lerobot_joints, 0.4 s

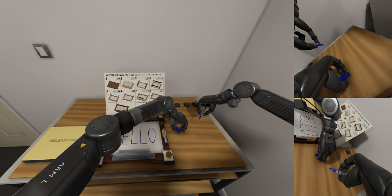R joints 95 78 -84 95 104 -60 -24, 495 -396 135, 0 0 -100, 79 62 0, 6, tips 15 36 124, 24 57 125, 7 57 125, -10 43 56, -22 42 51. L joints 86 -21 -91 38 109 -57 -48, 479 -262 29, -1 0 -100, 13 99 0, 26, tips 15 -26 124, 24 -67 125, 6 -67 125, -10 -40 66, -21 -39 59. Torso joints 230. Base. Head -8 30. Camera 134 -17 534, 80 -12 -58, -14 -99 1
{"right_j1.pos": 94.8, "right_j2.pos": 78.0, "right_j3.pos": -84.3, "right_j4.pos": 95.2, "right_j5.pos": 104.4, "right_j6.pos": -60.3, "right_j7.pos": -24.2, "right_grip.pos": 6, "right_thumb_x.pos": 15.3, "right_thumb_y.pos": 36.1, "right_thumb_z.pos": 124.1, "right_index_x.pos": 24.2, "right_index_y.pos": 57.0, "right_index_z.pos": 125.5, "right_middle_x.pos": 6.8, "right_middle_y.pos": 57.1, "right_middle_z.pos": 124.8, "right_ring_x.pos": -10.0, "right_ring_y.pos": 42.7, "right_ring_z.pos": 55.8, "right_little_x.pos": -21.8, "right_little_y.pos": 41.6, "right_little_z.pos": 51.2, "left_j1.pos": 86.2, "left_j2.pos": -20.5, "left_j3.pos": -90.8, "left_j4.pos": 37.9, "left_j5.pos": 109.4, "left_j6.pos": -57.1, "left_j7.pos": -47.8, "left_grip.pos": 27, "left_thumb_x.pos": 14.7, "left_thumb_y.pos": -26.4, "left_thumb_z.pos": 124.3, "left_index_x.pos": 23.5, "left_index_y.pos": -66.9, "left_index_z.pos": 125.3, "left_middle_x.pos": 5.9, "left_middle_y.pos": -67.3, "left_middle_z.pos": 124.8, "left_ring_x.pos": -9.6, "left_ring_y.pos": -40.2, "left_ring_z.pos": 66.0, "left_little_x.pos": -21.2, "left_little_y.pos": -38.9, "left_little_z.pos": 59.4, "t1.pos": 230.4, "forward.pos": 0.0, "left.pos": 0.0, "turn_left.pos": 0.0, "pan.pos": -8.0, "tilt.pos": 30.0}

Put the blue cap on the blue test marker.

{"right_j1.pos": 94.7, "right_j2.pos": 78.0, "right_j3.pos": -84.3, "right_j4.pos": 95.0, "right_j5.pos": 104.5, "right_j6.pos": -60.3, "right_j7.pos": -24.3, "right_grip.pos": 0, "right_thumb_x.pos": 18.9, "right_thumb_y.pos": 59.0, "right_thumb_z.pos": 115.0, "right_index_x.pos": 22.3, "right_index_y.pos": 46.0, "right_index_z.pos": 121.5, "right_middle_x.pos": 5.7, "right_middle_y.pos": 46.9, "right_middle_z.pos": 119.7, "right_ring_x.pos": -10.1, "right_ring_y.pos": 43.0, "right_ring_z.pos": 55.6, "right_little_x.pos": -21.4, "right_little_y.pos": 41.7, "right_little_z.pos": 51.3, "left_j1.pos": 85.7, "left_j2.pos": -20.6, "left_j3.pos": -90.9, "left_j4.pos": 37.6, "left_j5.pos": 109.2, "left_j6.pos": -56.8, "left_j7.pos": -48.2, "left_grip.pos": 24, "left_thumb_x.pos": 15.5, "left_thumb_y.pos": -29.3, "left_thumb_z.pos": 124.3, "left_index_x.pos": 23.5, "left_index_y.pos": -64.9, "left_index_z.pos": 125.3, "left_middle_x.pos": 5.9, "left_middle_y.pos": -65.3, "left_middle_z.pos": 124.8, "left_ring_x.pos": -9.6, "left_ring_y.pos": -39.8, "left_ring_z.pos": 66.2, "left_little_x.pos": -21.0, "left_little_y.pos": -38.8, "left_little_z.pos": 59.3, "t1.pos": 230.3, "forward.pos": 0.0, "left.pos": 0.2, "turn_left.pos": 0.0, "pan.pos": -8.0, "tilt.pos": 30.0}
